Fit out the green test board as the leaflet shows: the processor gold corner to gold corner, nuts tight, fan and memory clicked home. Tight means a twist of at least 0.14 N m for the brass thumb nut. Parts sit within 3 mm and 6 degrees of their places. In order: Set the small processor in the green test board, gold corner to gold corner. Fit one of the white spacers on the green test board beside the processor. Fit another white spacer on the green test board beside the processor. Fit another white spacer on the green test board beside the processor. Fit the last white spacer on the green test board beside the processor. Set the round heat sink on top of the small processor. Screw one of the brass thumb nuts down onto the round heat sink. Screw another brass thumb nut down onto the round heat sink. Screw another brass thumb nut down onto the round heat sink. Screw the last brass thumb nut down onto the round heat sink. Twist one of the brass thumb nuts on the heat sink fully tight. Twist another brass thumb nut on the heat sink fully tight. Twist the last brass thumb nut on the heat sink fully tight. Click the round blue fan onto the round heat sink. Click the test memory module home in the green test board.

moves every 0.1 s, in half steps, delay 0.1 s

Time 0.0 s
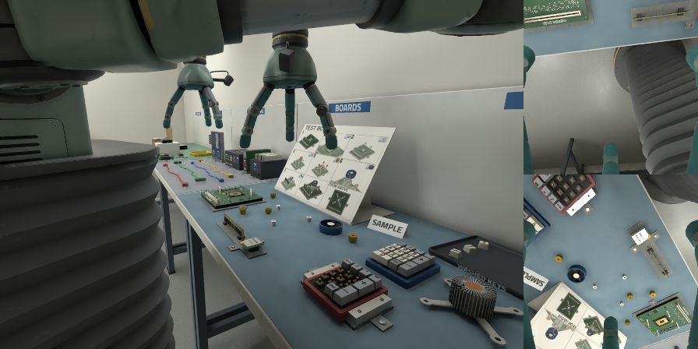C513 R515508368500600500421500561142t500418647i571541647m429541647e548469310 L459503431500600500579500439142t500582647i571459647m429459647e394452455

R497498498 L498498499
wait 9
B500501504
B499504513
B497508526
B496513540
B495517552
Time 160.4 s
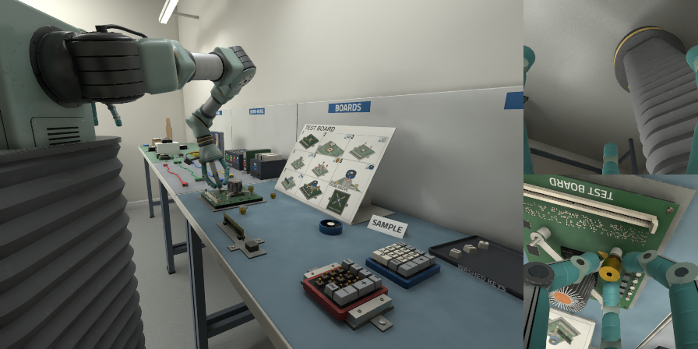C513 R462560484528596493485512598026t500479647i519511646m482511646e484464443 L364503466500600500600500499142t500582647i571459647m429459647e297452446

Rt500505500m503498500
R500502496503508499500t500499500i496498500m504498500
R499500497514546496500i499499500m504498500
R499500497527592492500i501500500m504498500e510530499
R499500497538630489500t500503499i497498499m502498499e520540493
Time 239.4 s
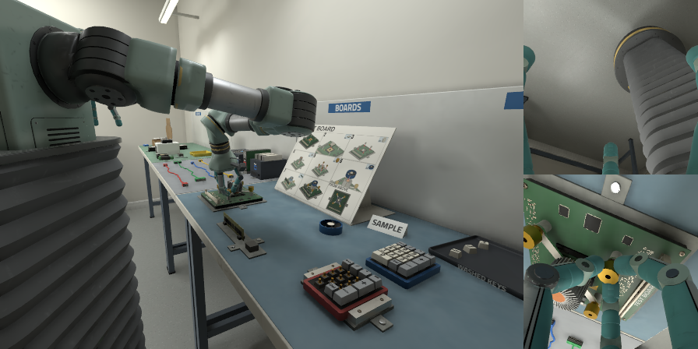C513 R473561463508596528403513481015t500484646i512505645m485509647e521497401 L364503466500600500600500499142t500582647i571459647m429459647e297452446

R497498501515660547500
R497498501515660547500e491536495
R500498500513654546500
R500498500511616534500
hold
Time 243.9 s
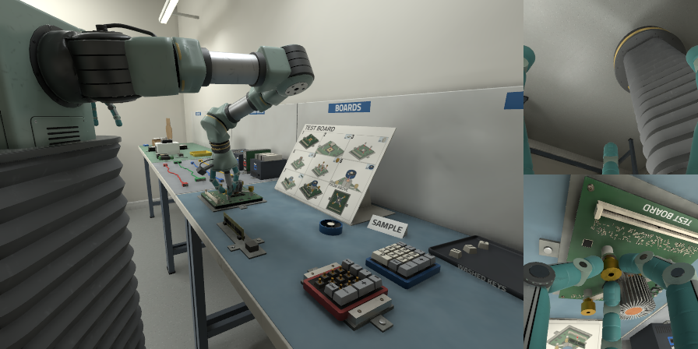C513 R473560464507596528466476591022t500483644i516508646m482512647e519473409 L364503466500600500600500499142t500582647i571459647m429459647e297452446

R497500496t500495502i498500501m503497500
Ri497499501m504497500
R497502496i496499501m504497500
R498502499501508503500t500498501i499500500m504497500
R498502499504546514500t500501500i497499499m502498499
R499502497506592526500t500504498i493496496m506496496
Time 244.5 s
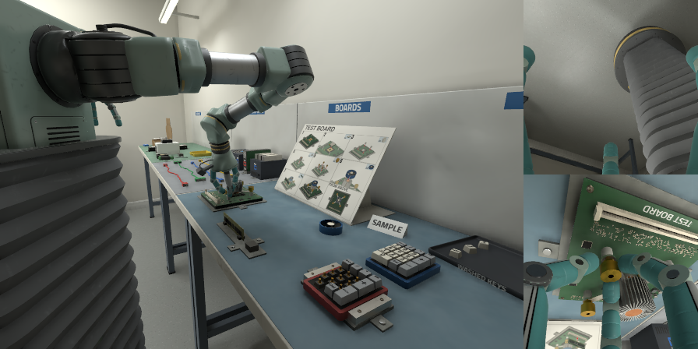C513 R473560464507596528467475591021t500478646i515508647m485509647e519473409 L364503466500600500600500499142t500582647i571459647m429459647e297452446

R499500497511630538500t500507497i489494494m510494494
R498498495512650544500t500507497i489494494m510493494
R498498495513658546500
R498496495513660546500
R498496495512662548500
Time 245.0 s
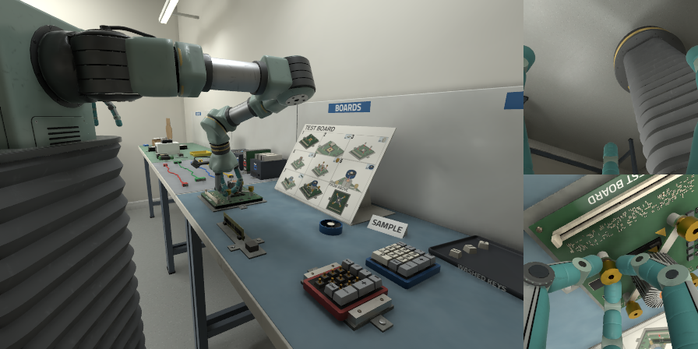C513 R473561464508596528551472581016t500482645i513507646m488510645e521478407 L364503466500600500600500499142t500582647i571459647m429459647e297452446

R496496495512662548500m507493496e504528493
R496496495514662549500i488495494m506493497
R496496495515662547500i489496494
R495496497515662547500i488497493m504492497
R495496497513656546500i486496493
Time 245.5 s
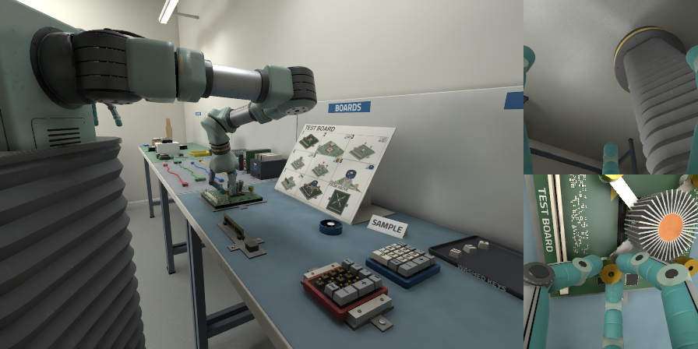C513 R473561464508596528599494491015t500483645i514506647m490510645e521484405 L364503466500600500600500499142t500582647i571459647m429459647e297452446

R495496497511630538500
R495496497509600530500i487495493m504493498
R496496500508576523500
R496496500505562519500m504494498
R496498500506556517500i489495494e495506504
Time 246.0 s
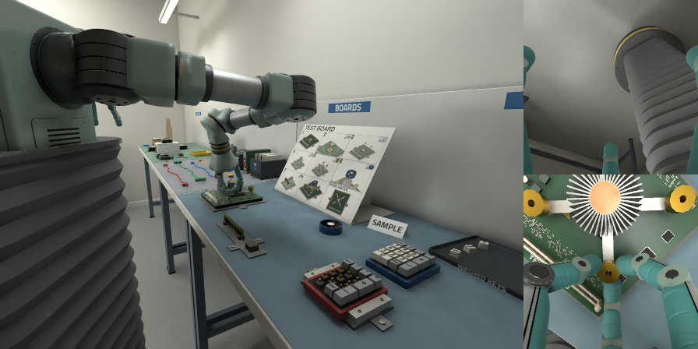C513 R473561463508596528565516426015t500482645i513507646m489508644e522489404 L364503466500600500600500499142t500582647i571459647m429459647e297452446

R496498500506558517500
R496498500509584525500
R495496502511614534500
R495496502512640541500
R496496503514654544500t500506497m504495498
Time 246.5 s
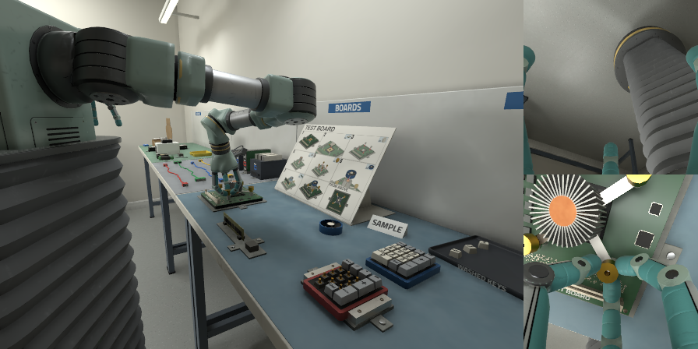C513 R473561463508596528516526405015t500481645i512507645m488508645e522490403 L364503466500600500600500499142t500582647i571459647m429459647e297452446

R496496503514660544500
R497496501516662545500
R497498501515662547500t500507497i492494496e498524495
R499498502515662547500
R499498502515662547500
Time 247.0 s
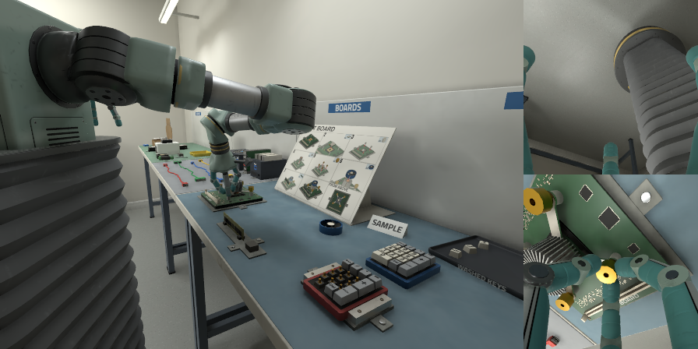C513 R473561463508596527421523443015t500481645i511507644m487508646e521496402 L364503466500600500600500499142t500582647i571459647m429459647e297452446

R499498502515662547500i493494496m507495496
R501498503515662547500
R502498501515662547500
R502498501515662547500
R503498499514654544500
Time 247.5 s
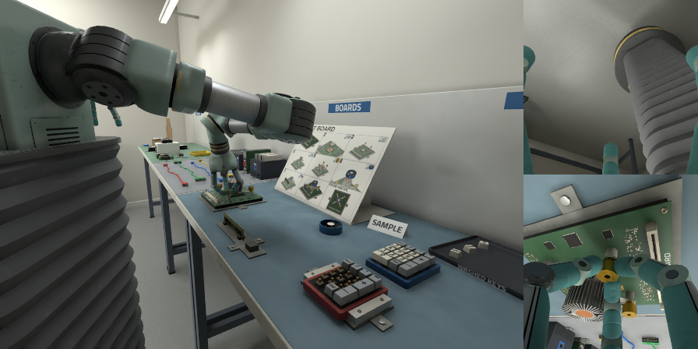C513 R472561464507596528409495542015t500483645i511506645m487510646e521501400 L364503466500600500600500499142t500582647i571459647m429459647e297452446

R501498498509616533500t500505498m507492495
R501498498505570519500
hold
hold
Ri491495496m506490496
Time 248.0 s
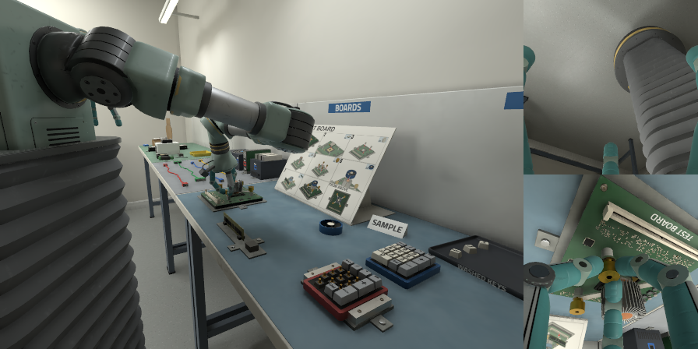C513 R472561464508596528452479585015t500483644i512507645m488511646e520507399 L364503466500600500600500499142t500582647i571459647m429459647e297452446

hold
Rt500503499i493496497m505493497
R502496497t500501500i498498499m502498499
R502494497501492498500t500499500i501500499m500501499
R502492497496454486500i501500499m499501499
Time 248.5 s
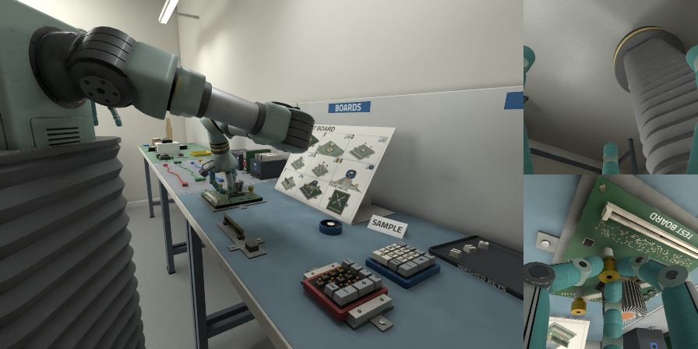C513 R473561464508596528453479586016t500483644i512508646m487511647e519507399 L364503466500600500600500499142t500582647i571459647m429459647e297452446

R499494497494408474500t500499500
R498494499489370462500
R498496499488350456500t500502500e506460515
R498498499487342454500
R498496499488340452500i499498500m502501500
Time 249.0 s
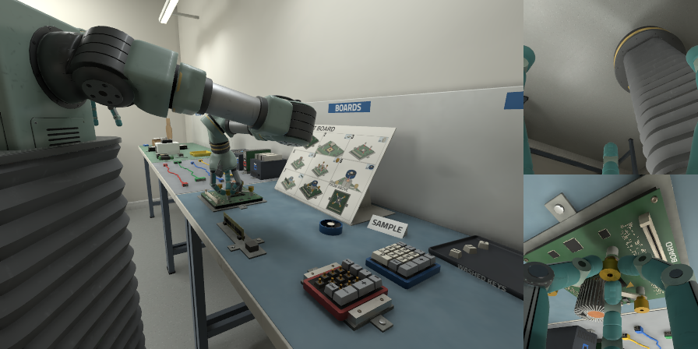C513 R473560464508596528408496539019t500483644i514509645m485512646e521503400 L364503466500600500600500499142t500582647i571459647m429459647e297452446

R498496499488338452500m501500500
R499496497488338452500t500502499
R498496499488338452500i498497499
R498496499488338452500t500503499i498497499
R497496498486340451500
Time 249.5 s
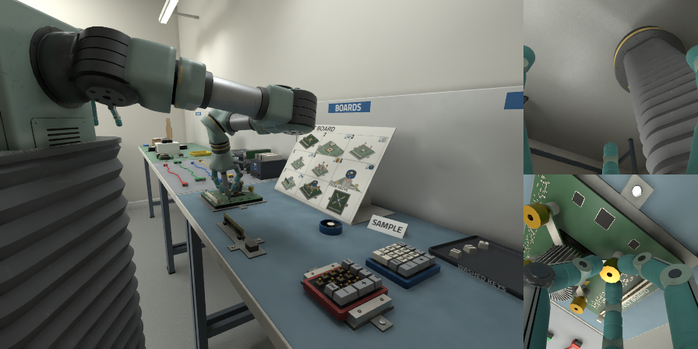C513 R473560464508596528424524440019t500483645i514508646m486512646e522496401 L364503466500600500600500499142t500582647i571459647m429459647e297452446

R497496498486340451500t500503499
R497496498485340453500i497497498e498468515
R497498498487338454500t500503498
R497498498487338454500i497497498
R497498496487338454500t500503498
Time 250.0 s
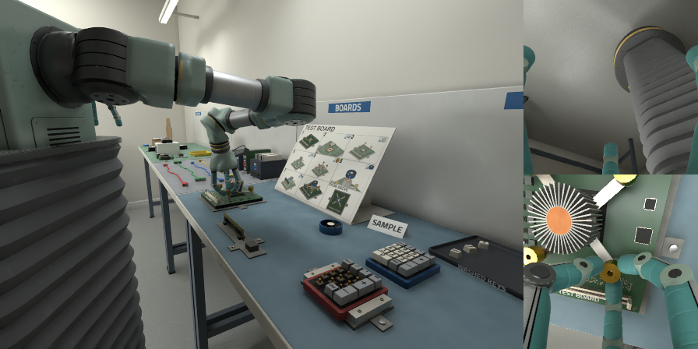C513 R473560464508596528522526406018t500484644i514508646m486512646e522491403 L364503466500600500600500499142t500582647i571459647m429459647e297452446

R497498496486338451500t500503499i496497498
R497498496486340451500
R497498496486340451500
R498498495487340454500i495497497e494468515
R498498495487338454500m502499499
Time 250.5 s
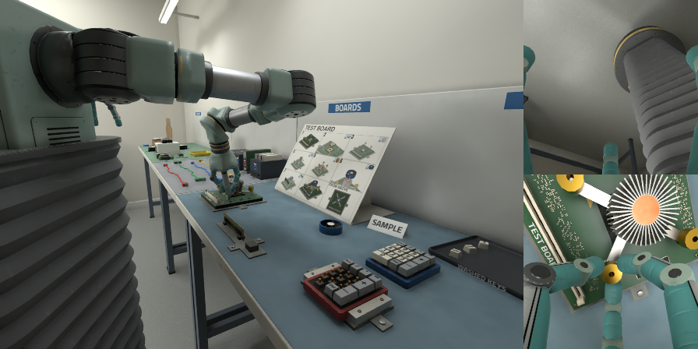C513 R473560464508596528596500474018t500484644i515507646m485512647e521486405 L364503466500600500600500499142t500582647i571459647m429459647e297452446

R500498496487338454500
R500498496486338451500
R499498497486340451500i495497497m502499499
R499498497486340451500
R499498497488340452500i495496497
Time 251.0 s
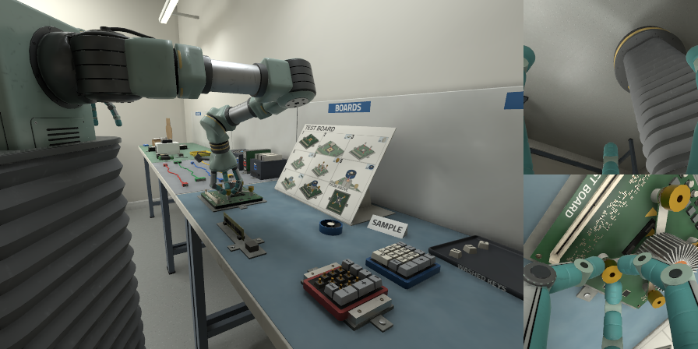C513 R473560464508596528566474570017t500485644i514508645m486512646e521480407 L364503466500600500600500499142t500582647i571459647m429459647e297452446

R501498498488338452500m503499499
R501498498489346455500i495496498e488464518
R500498500490386465500
R500496500494432478500t500502500
Rm504498499
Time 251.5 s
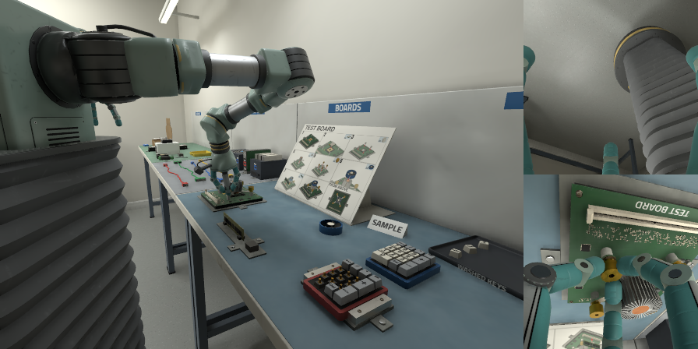C513 R473560464508596528474474593017t500484644i513508645m485512647e520474409 L364503466500600500600500499142t500582647i571459647m429459647e297452446

Ri496496498m504498498
hold
Rm505498498
Rt500499501i499499500m502496499
R500500500t500502500i495498498m506493497
